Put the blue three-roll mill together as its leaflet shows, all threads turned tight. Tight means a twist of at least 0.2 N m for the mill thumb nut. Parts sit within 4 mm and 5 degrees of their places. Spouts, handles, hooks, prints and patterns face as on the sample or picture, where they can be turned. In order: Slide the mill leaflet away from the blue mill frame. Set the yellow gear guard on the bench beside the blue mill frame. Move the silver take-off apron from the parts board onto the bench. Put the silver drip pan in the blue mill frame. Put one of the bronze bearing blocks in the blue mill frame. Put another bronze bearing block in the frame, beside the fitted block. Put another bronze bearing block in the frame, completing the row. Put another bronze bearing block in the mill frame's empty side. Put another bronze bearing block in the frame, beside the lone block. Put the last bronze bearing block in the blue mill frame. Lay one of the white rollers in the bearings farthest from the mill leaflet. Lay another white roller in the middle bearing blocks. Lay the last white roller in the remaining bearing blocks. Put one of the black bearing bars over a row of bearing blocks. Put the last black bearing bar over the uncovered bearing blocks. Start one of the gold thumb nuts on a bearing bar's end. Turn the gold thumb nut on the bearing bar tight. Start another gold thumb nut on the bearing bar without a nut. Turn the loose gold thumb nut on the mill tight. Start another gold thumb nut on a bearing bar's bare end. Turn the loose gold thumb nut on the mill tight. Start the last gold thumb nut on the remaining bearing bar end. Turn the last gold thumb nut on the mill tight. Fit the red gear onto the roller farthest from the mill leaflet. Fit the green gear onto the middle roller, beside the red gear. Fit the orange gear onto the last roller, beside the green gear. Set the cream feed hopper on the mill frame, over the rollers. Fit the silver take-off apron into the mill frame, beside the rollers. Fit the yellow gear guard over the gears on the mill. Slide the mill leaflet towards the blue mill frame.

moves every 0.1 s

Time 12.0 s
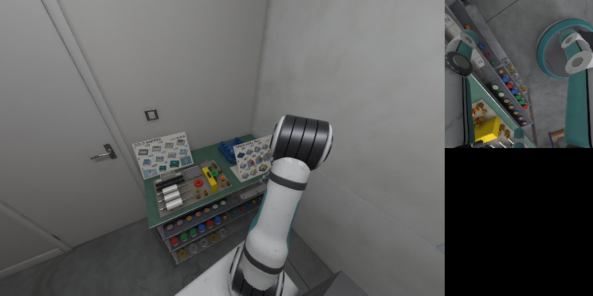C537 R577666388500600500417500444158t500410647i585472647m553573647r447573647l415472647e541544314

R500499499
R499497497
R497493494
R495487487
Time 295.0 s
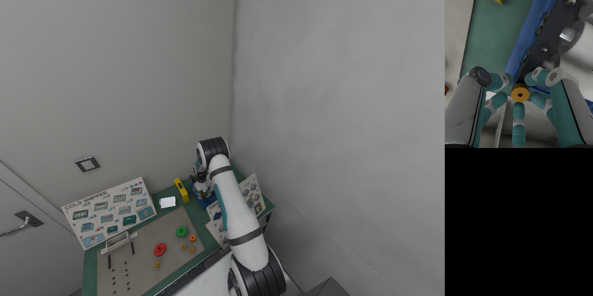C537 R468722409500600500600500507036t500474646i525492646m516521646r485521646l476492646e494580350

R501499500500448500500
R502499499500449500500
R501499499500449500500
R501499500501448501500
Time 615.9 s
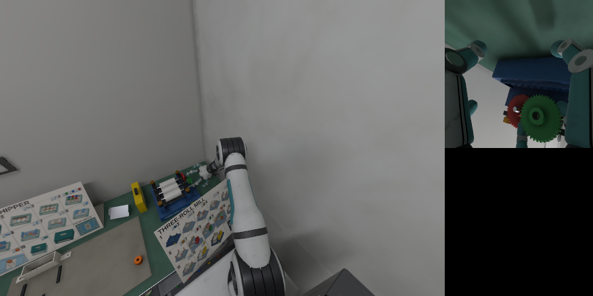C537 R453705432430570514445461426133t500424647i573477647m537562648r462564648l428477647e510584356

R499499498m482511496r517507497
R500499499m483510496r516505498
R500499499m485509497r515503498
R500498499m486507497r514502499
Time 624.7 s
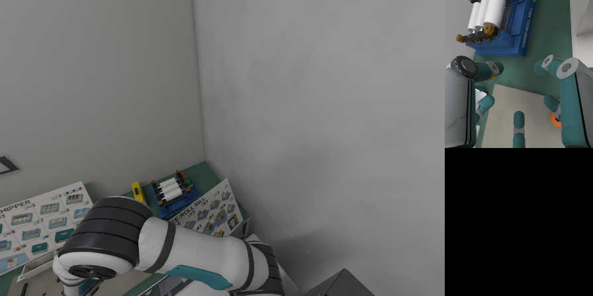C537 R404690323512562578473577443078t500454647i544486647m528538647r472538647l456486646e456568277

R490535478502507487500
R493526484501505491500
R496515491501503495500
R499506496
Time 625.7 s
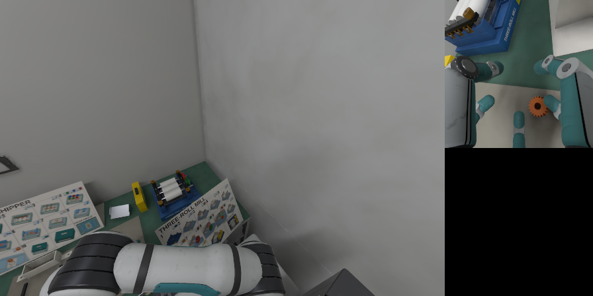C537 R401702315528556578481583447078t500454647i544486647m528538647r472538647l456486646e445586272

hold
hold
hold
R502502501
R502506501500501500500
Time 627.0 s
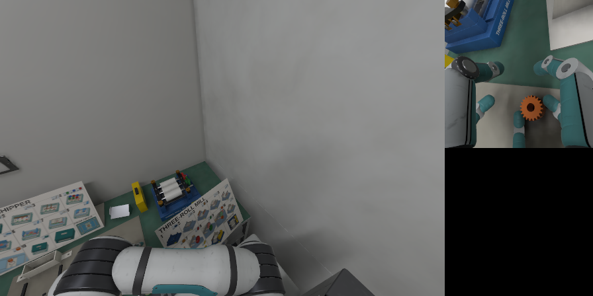C537 R401711316529556578480583447074t500456647i542486647m526536647r473537647l457486646e443593272

R501501498t500511500i489503500m494491500r507491500l510503500
R501502498t500511500i489504499m493491499r507490499l511503500
R501502498t500511500i489504499m497496499r501499499l511504500
R501501498t500508500i494502500m500501499l511504500
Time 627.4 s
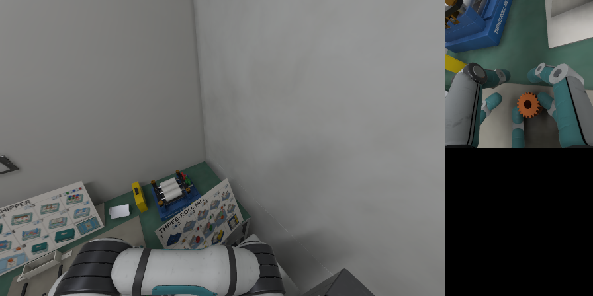C537 R401713315529556578480583447053t500469647i530490646m522528647r477528647l469490647e442594272

R500500499500500500500t500505500i495501500l505502500
R500501499t500504500i496501500m500503500l505501500
Rt500502499i496501498m495496499r504496499l503501498
R501500499t500503499i496501498m494495499r505495499l504501498
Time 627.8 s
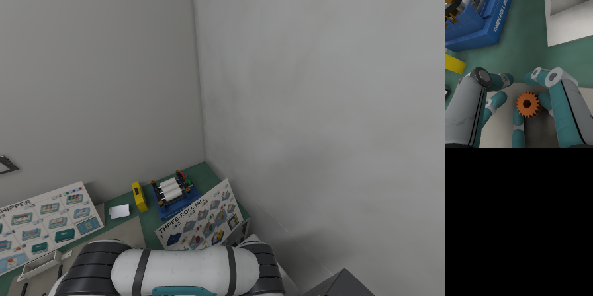C537 R401713315529556578481583447050t500475647i524492646m523529646r477530646l476492646e442595272

Rt500503498i496501498m493494498r506494498l504501498
hold
R501497500
R501496500
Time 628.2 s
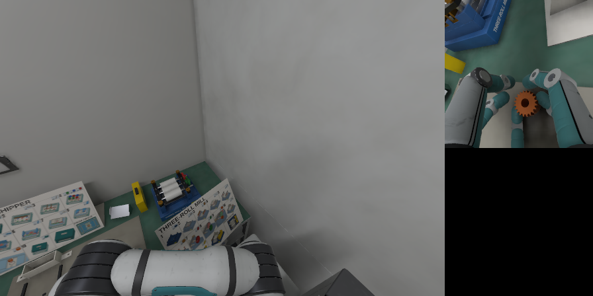C537 R401713315529556578481583447044t500478645i521493644m521525646r477526646l479493645e442595272

R502492500m495498499r505498499
R502487500
R501484500
R501484500
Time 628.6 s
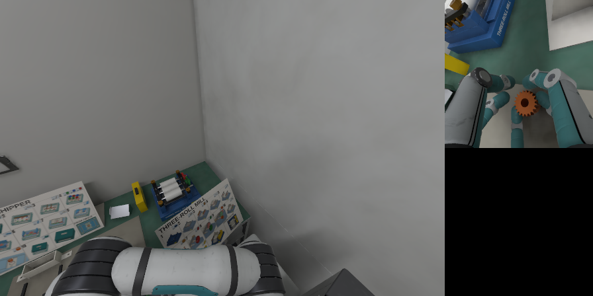C537 R401709315529556578480583447043t500478645i521493644m521524646r477526646l479493645e443591272

R501487500
R501490500
hold
hold
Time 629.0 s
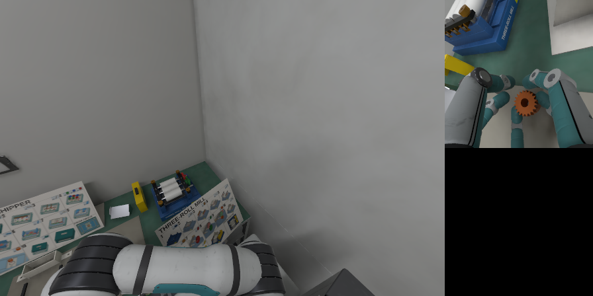C537 R401704315529556578480583447043t500478645i521493644m521524646r477526646l479493645e445588272

hold
hold
hold
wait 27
R502494504499499502500
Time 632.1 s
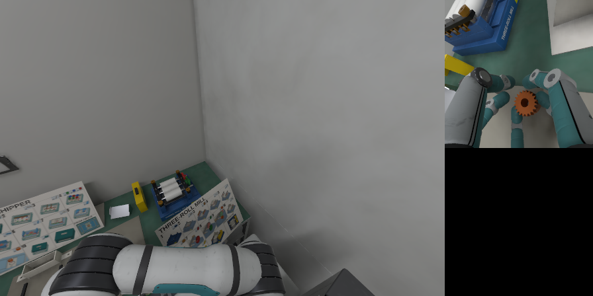C537 R401704315528556578480583447043t500478645i521493644m521524646r477526646l479493645e445588272

R502487510498498505500
R503477520497496509500
R503470529496495513500
R503465533494495516500
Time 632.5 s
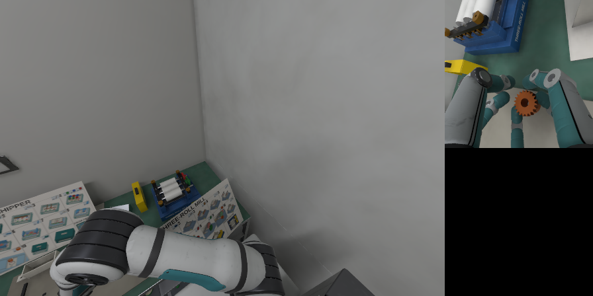C537 R401694325514564576471576441043t500478645i521493644m521524646r477526646l480493645e452575277

R503463535494495517500
R504463535494496517500
R504464534493497517500
R504465535493497517500
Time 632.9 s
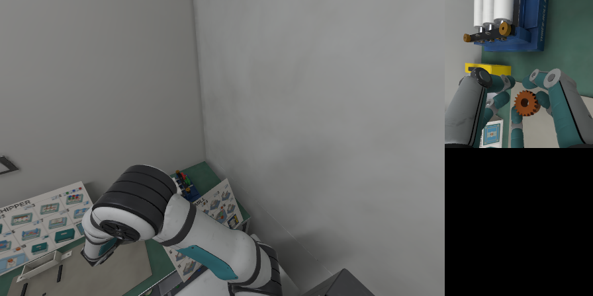C537 R401679341491573568457559432043t500478645i521493644m521524646r477525646l480493645e468556287

R506468536494497516500
R512475539493499515500
R518483542492500514500
R524491545492501512500
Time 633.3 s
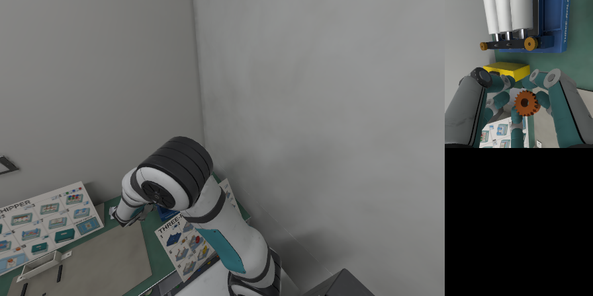C537 R406670358474576559447540425043t500478645i521493644m521524646r477525646l480493645e484546295

R528497546491502511500
R530499547490503510500
R530498547491503510500
R530498547492502510500
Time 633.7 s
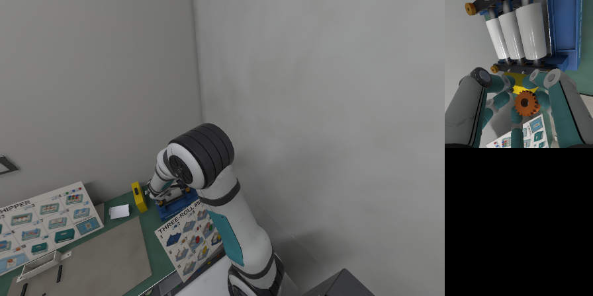C537 R418670379463579549439520423043t500478645i521493644m521524646r477525646l480493645e493544304

R529499545492502510500
R525499537493502509500
R520500528495501508500
R517500524497500507500
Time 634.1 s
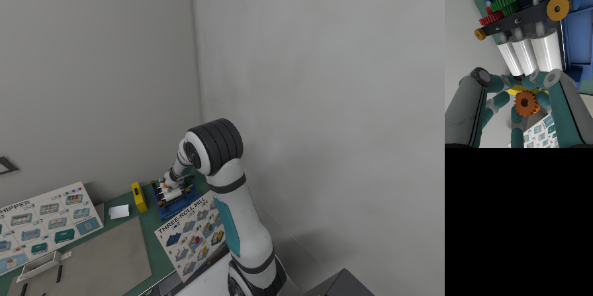C537 R427670394454579541437503423043t500478645i521493644m522524646r477525646l480493645e498546313

R519504525496500507500
R527513527493500508500
R534523528490500509500
R537530525488499510500
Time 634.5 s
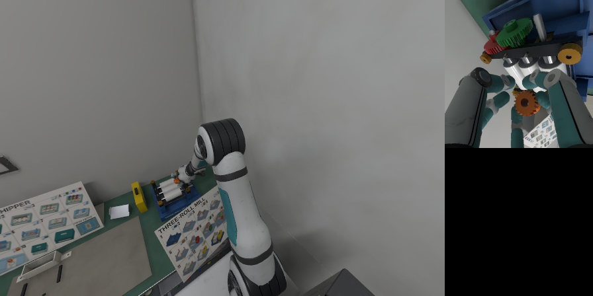C537 R439678406444577531438486423043t500478645i521493644m521524646r477525646l480493645e502551324

R537535522487498510500
R537536521486498509500
R536535519487498509500
R534534518488497509500
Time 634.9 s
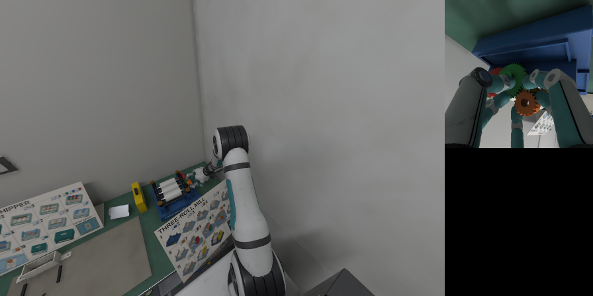C537 R454694415432573513444461427043t500478645i521493644m522524646r477525646l480493645e509565344

R529529515490497508500
R520519510493498505500
R511511505496499503500
R504504502
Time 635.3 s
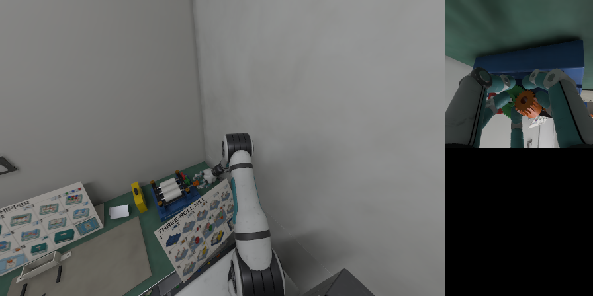C537 R461702419427568504450450429043t500478645i521493644m521524646r477525646l480493645e515578354

hold
R500498499
hold
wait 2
R499499498
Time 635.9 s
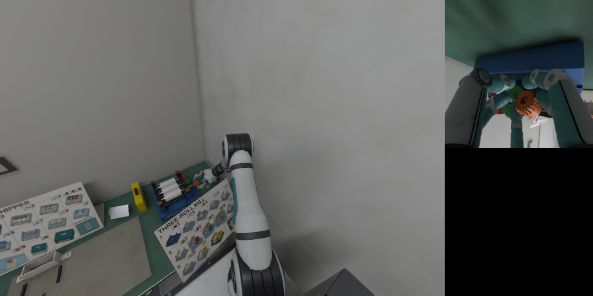C537 R461702419427568504449450429043t500478645i521493644m521524646r477525646l480493645e515578354

hold
R500499499
hold
hold
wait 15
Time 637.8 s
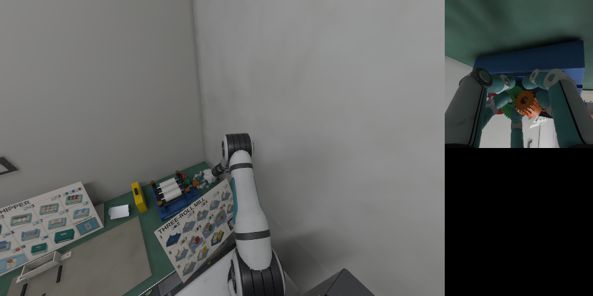C537 R461702419427568504449450429043t500478645i521493644m521524646r477525646l480493645e515578354

R501499499501501498500
R501498498502502497500
R500497498504504494500
R500496498506506491500
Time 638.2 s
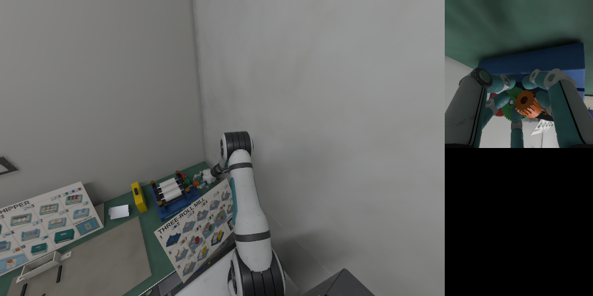C537 R461701419432573511443457430043t500478645i521493644m521524646r477525646l480493645e514575352

R500495497507507489500
R501495496508507488500
R501495497508507488500
R501496497507506490500
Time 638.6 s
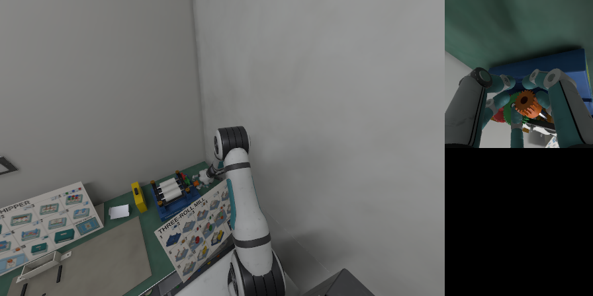C537 R462700418448581526430477433043t500478645i521493644m521524646r477525646l480493645e509567345

R501497497505504493500
R501498498503503496500
R501499499502501498500
hold
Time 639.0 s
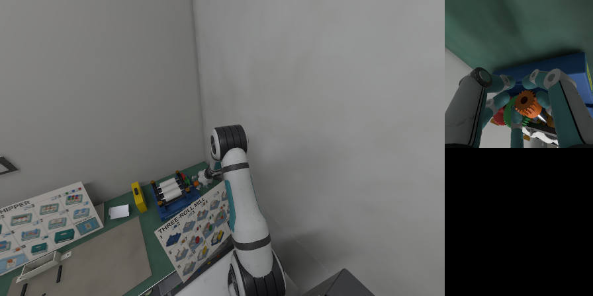C537 R462700418453583532427484434043t500478645i521493644m521524646r477525646l480493645e507564342

R501499500500500500500
hold
hold
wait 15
R499499498
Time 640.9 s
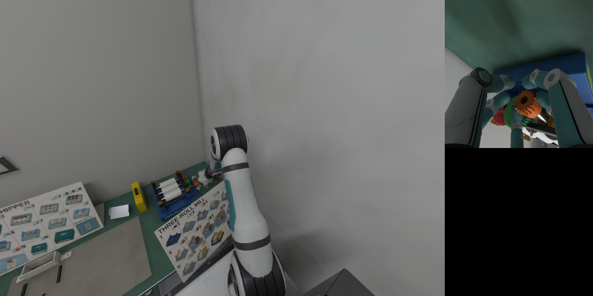C537 R462700418453583532426484434043t500478645i521493644m521524646r477525646l480493645e507564342

R498499498
R497499497
R495499496
R494499495
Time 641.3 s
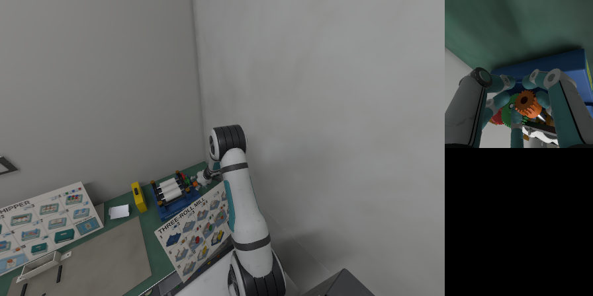C537 R460700417453583532426484434043t500478645i521493644m521524646r477525646l480493645e506564342

R494499495
R494498494
R493498494
R492499494
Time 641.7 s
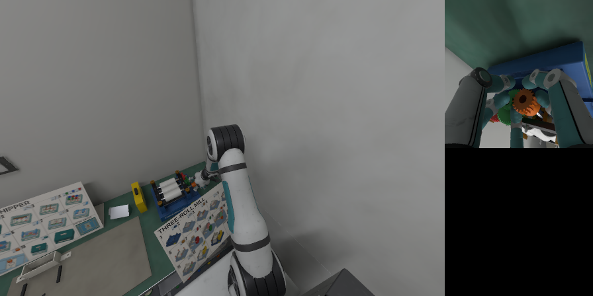C537 R457699415453583532426484434040t500478645i521493644m521521645r478523645l480493645e505563341

R493500494
R495500495
R496499496
hold
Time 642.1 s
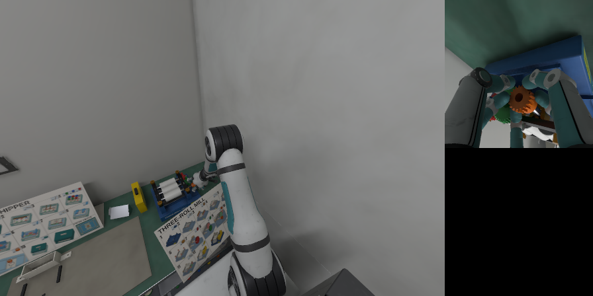C537 R455699413454583532426484434039t500478645i521493644m521521645r478522645l480493645e503563340

hold
hold
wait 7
R501500499
R504500501
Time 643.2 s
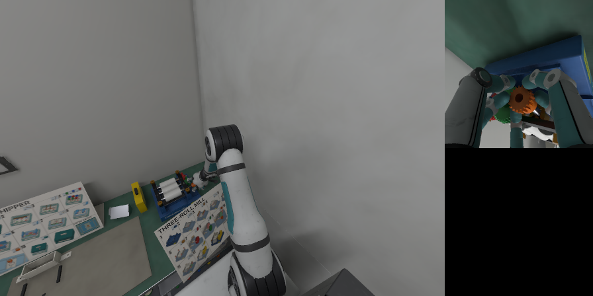C537 R456700414453583532426484434039t500478645i521493644m520521645r478522645l480493645e503563340

R508499504
R512499506
R514500508
R514500508
